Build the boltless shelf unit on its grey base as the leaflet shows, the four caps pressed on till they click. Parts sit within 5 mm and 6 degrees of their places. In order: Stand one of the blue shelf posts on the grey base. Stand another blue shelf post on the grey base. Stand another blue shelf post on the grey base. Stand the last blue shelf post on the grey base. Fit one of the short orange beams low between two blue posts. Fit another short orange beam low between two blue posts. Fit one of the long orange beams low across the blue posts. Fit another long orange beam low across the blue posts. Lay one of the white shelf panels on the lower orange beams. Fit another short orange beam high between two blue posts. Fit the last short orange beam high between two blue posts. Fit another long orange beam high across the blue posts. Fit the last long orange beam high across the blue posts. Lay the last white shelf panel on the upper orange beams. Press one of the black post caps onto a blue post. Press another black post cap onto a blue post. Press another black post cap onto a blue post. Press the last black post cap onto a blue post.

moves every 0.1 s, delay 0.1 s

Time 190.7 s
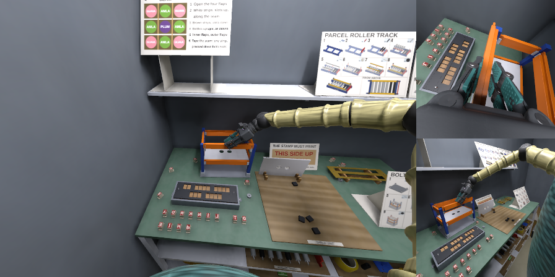C536 R530626411426567501502500600022e635537320

R501500500
hold
hold
hold
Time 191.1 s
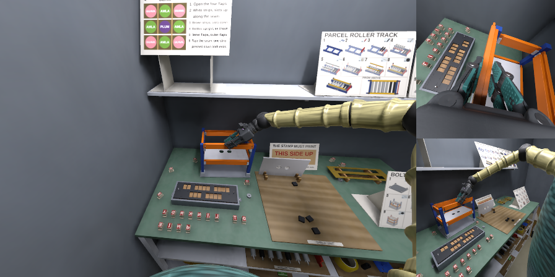C536 R530626411426567501502500600022e635537320

R500499500
R503500501500501501500
R504501502499502501500
R502501503499503500500
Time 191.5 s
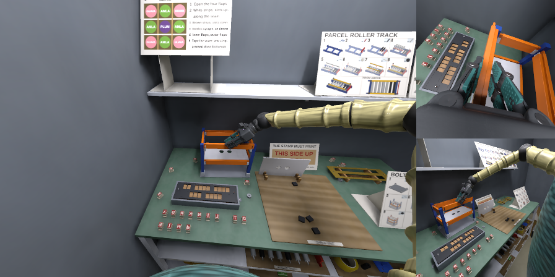C536 R531626412425566502503500600022e635538320

R499500503500503500500
R496500503
R496500503
R498501504
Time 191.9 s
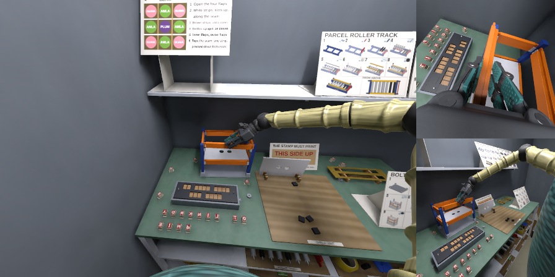C536 R531627413425566504506501600022e635538320

R499501505500499500500
R500500505500498500500
R501500505500497500500
R501502504
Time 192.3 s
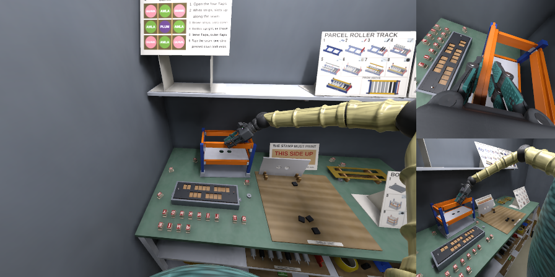C536 R531627415425566502504501600022e634539322

R500504501500499500500
R500504500
R500504500
R499505500
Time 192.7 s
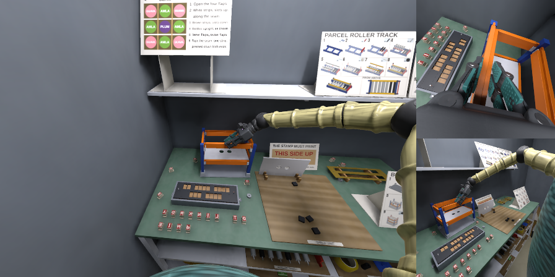C536 R531629416425566501502501600022e633540323

R499506499
R500505499
R500505499
R500505500
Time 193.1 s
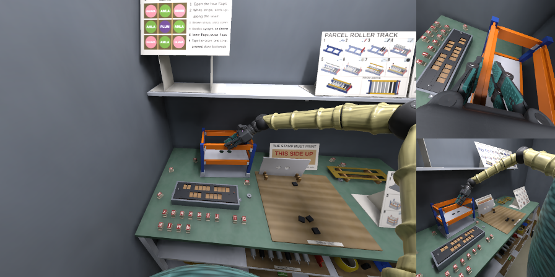C536 R531632416425566501502501600022e633542324

R499505500
R499505500
R500505499
R500504500
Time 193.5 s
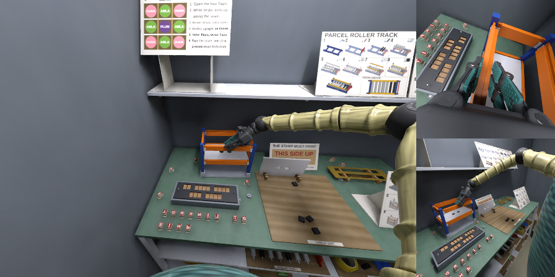C536 R531634416425566501502501600022e633543325

hold
hold
R499500500500500500514
R500499500
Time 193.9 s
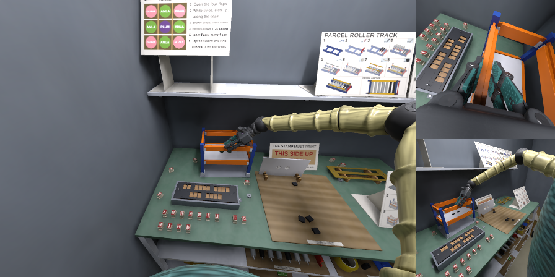C536 R531635416425566501502501600022e633543325

hold
hold
R499499499
hold
hold
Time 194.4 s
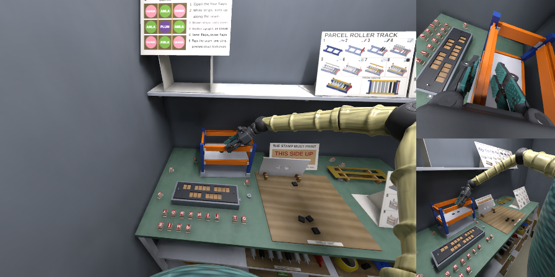C536 R531634416425566501502501600036e633543325

hold
R502489500
R506477499e506491492
R514468497498503504500
R525466494496507509504
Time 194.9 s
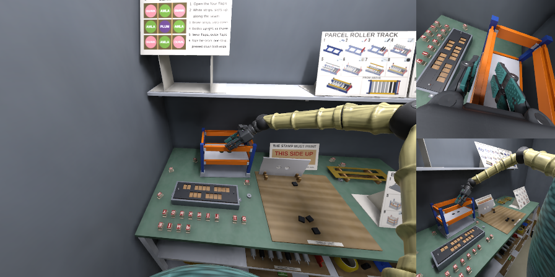C536 R532630416425566501502501600036e634541323

R541470491493513514500
R553477487490519519505
R560486484490523520500e558528442
R564492484490526517500e555528436
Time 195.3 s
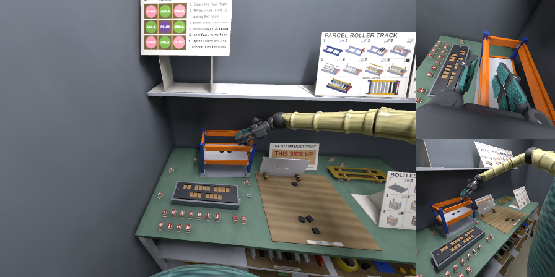C536 R548617413415552511520512597044e651544308

R564502484491527513500
R563511484492528509500
R560524485494528503500
R556534487496528498500
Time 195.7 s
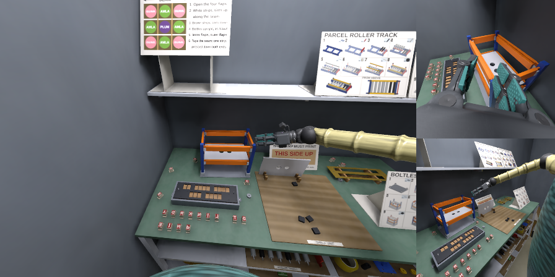C536 R575618406416538539551531580044e670553281

R551542489498528494500
R548547489499527491500
R544550490500526490500
R541552491501526489500
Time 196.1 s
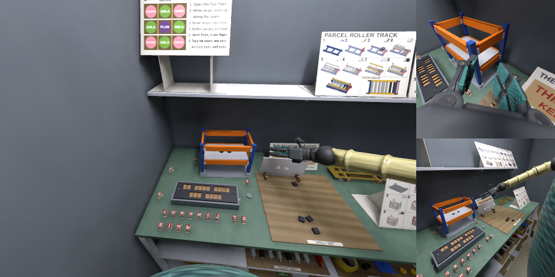C536 R598635401441544568581529551044e678557264

R539556491502527487500e505521495
R537557492503527487500e502524505
R534555494503525487500e498525516
R532554497503523487500e494521527
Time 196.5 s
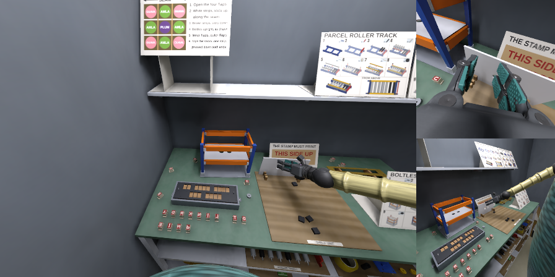C536 R616658397479549585598514517044e680566260

R522541508502516491500
R511528518501508495500
R503515517501503498500
R500507509
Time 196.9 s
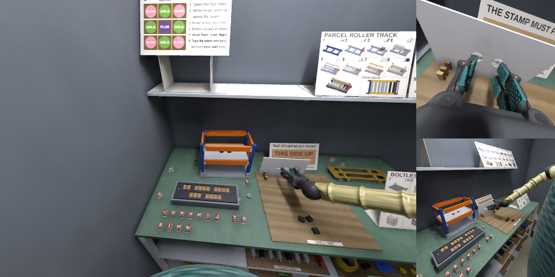C536 R627676399505548588600501493044e677573272

hold
R498499501
hold
hold
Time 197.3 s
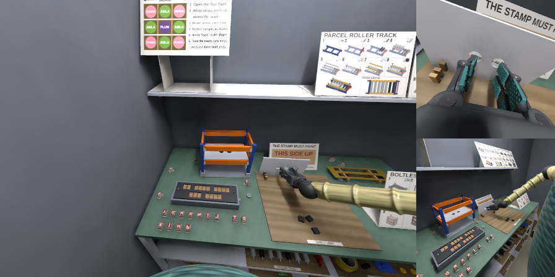C536 R627678402506547588600501492044e676574275

hold
hold
R499504507
R500508514
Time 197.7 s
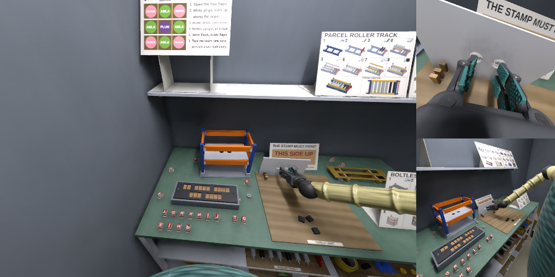C536 R627678402506547588600501492044e676574275

R500510518499500499500
R501508516
R500504509
R500501502
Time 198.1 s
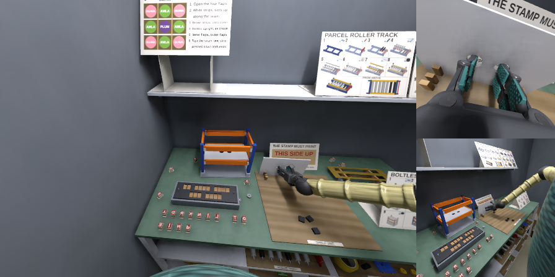C536 R627682409507548588600500493044e673575282

hold
R499499500500500500467
hold
hold
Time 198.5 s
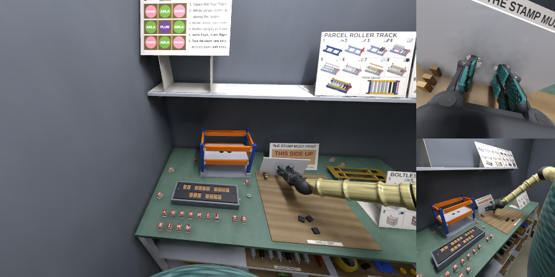C536 R627682409507548588600500492038e673575283

R499500500
hold
hold
R500488500
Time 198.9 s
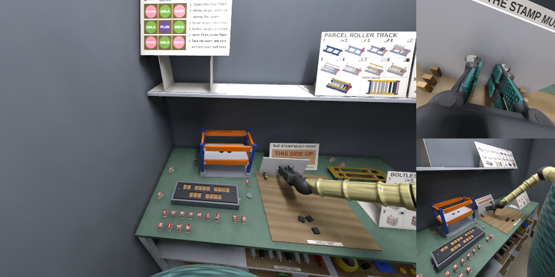C536 R627682409507548588600500492024e673575283

R499475500
R498462498500500499500
R495455495498500497500
R489456486493501490500e501466489
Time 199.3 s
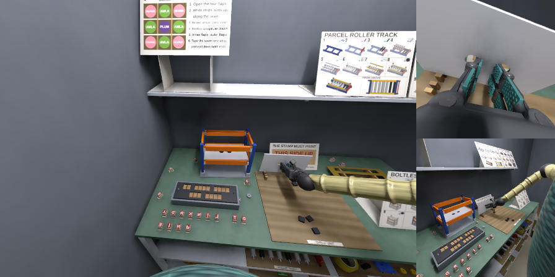C536 R627671409507548587600499492024e674570280

R480462475488501482500e496467497
R470473466483500476500e486458513
R463480462480498473500e472446532
R458480462478496472500e462441541
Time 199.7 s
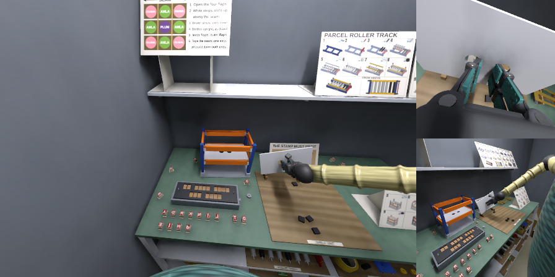C536 R617657398521560577596471496024e672555279

R455477465478494472500e463455539
R451474468478489473500e460459537
R448471473479485474500e449452539
R445466483481481476500
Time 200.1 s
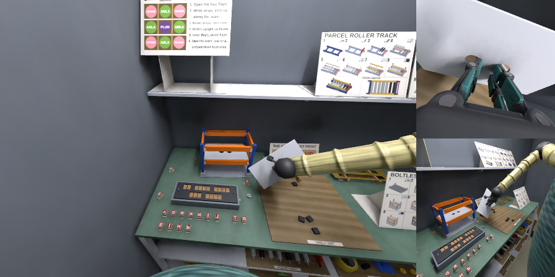C536 R595646382540569560572436527024e651529298

R442464491481478478500
R442464498481475480500
R446466505482473482500
R451469511483471484500e452461505
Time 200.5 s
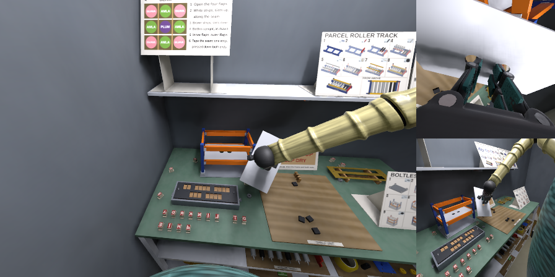C536 R576633380541572556539431561024e632511306

R454472516484470484500e458468503
R457476521485469484500
R459478525487469485500
R463481530488468485500
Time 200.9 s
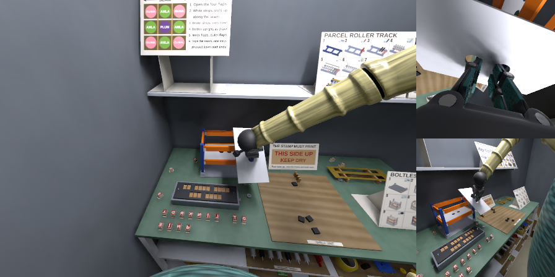C536 R556622387534577555490445583024e612496308

R467484533489468486500e476492506
R471488536490467487500e492505510
R474490540491466487500e497510512
R479494543492467488500e496512513
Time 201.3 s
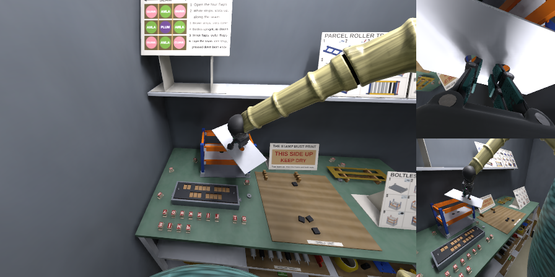C536 R543616402523580556441466573024e602493311

R481495544492468490500
R483498544493469491500
R487499545493470492500
R490503544494472493500
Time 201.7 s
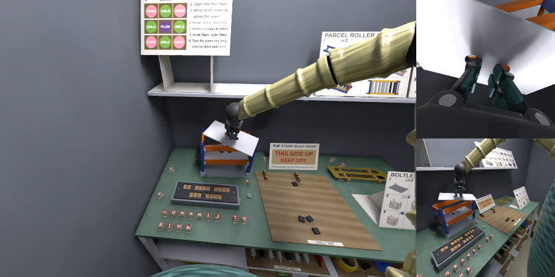C536 R535614421509584553410484540024e600498317

R492507543494473493500
R493512540494475494500
R495516526496484496500
R499517510
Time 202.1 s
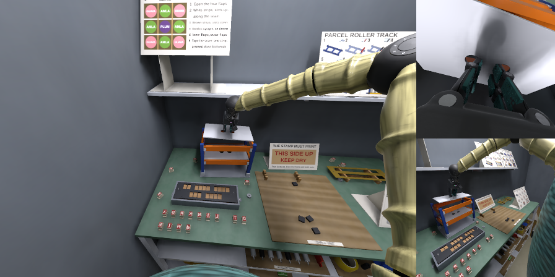C536 R531618438498589546400496504024e602512327

R500509500501499500500
R500502498
hold
hold
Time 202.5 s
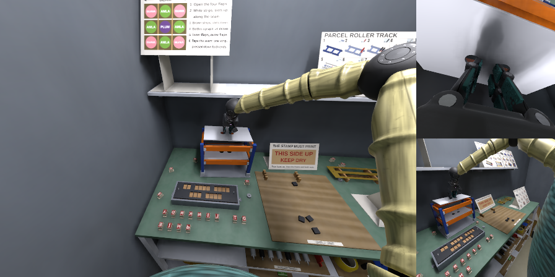C536 R531621439497588547400496502024e602516331

hold
hold
hold
hold
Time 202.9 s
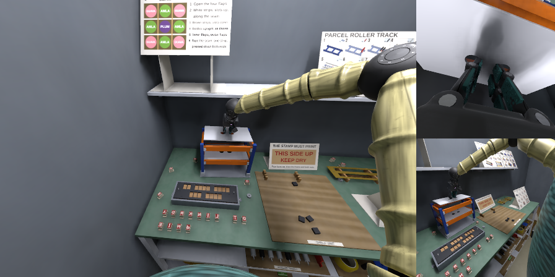C536 R531621439497589546400496502024e602516330

R500500500
hold
R501500499
R500499499
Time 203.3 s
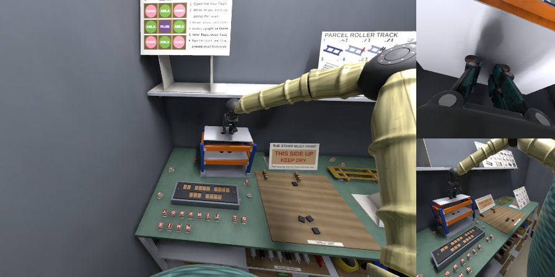C536 R531622439497589546400496502024e602517330

hold
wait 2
R499501499
R498503499501500500500
R498505499
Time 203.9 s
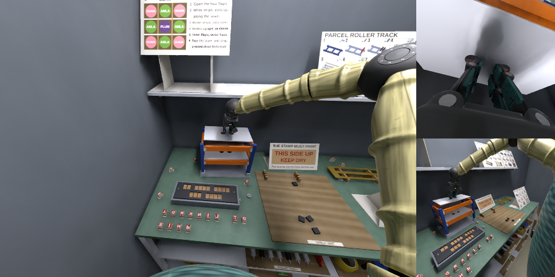C536 R531622439497589546400496502024e602517330

R498505499
R499505499
R500504499
R502504499
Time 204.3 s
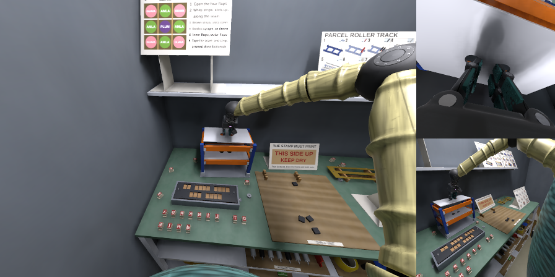C536 R530624439497588547400496502024e601517331

R503503499
R502504500
R501505500
R499505499498500498500
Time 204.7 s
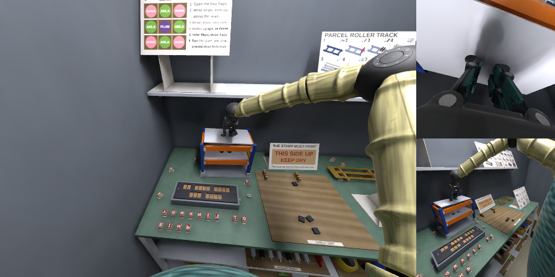C536 R531626439497588547400496502024e601518331

R498504499497500496500
R497504499497500497500
R498504499
R500503501
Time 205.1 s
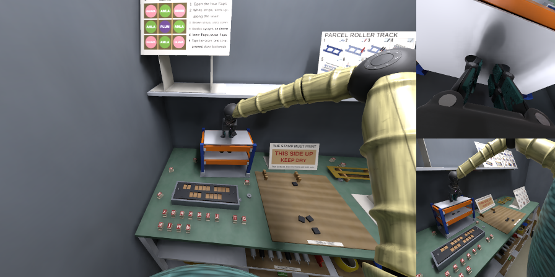C536 R531629439500590544400500502024e599519333

R501502502
R500501502501500500500
R499501500502500500500
R499502498503500500500
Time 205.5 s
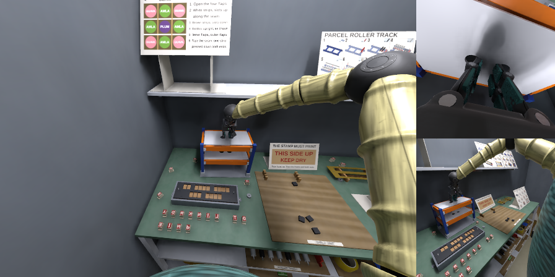C536 R531630440500590544400500502024e599520334

R500502497503500500500
R500501498
hold
hold
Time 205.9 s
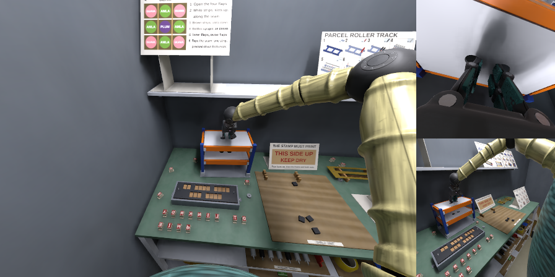C536 R531631439500588547400500502024e598519333

R499500500500500500518
R499499500
hold
R500499500
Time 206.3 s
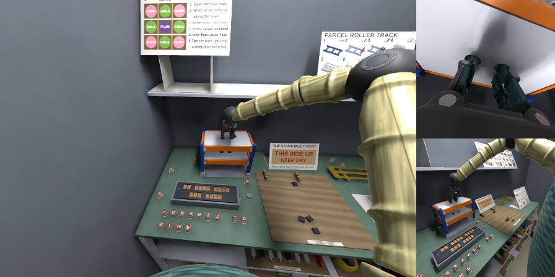C536 R530631439500588547400500502042e598519333

hold
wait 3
R500490494
R500480488
R502475480
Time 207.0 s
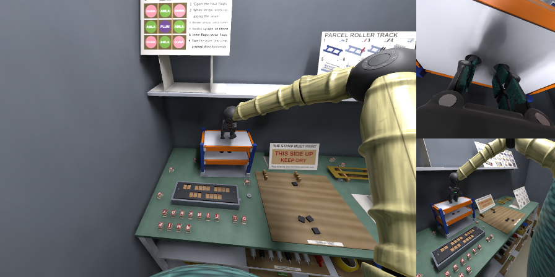C536 R531630438500588547400500502042e599518332

R505477473500501502500
R517485465500505511500
R530494459499510521497e559494462
R542501453497513528500e560490453
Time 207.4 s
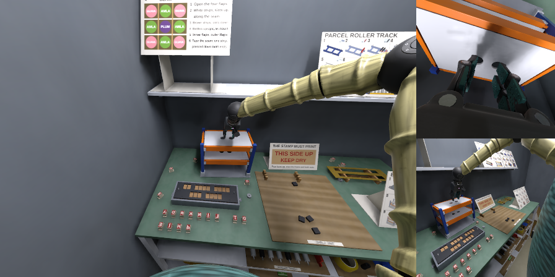C536 R534621427496588548400493505042e609511323

R545505450496514532497e552484447
R542508451495515532500e548490448
R539511455494515530500e553507452
R536514462494513526500e557523458
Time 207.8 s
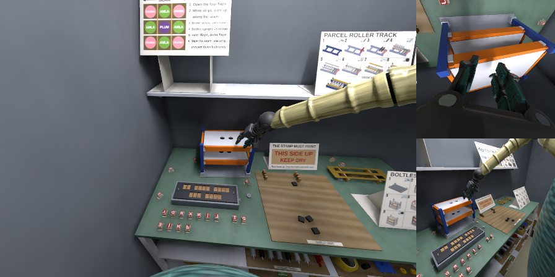C536 R551622407469582548416453525038e630505303

R532516470494511522500e556535464
R527515475494510519500e555545466
R524516475494509518500e558556462
R525516474493509517500
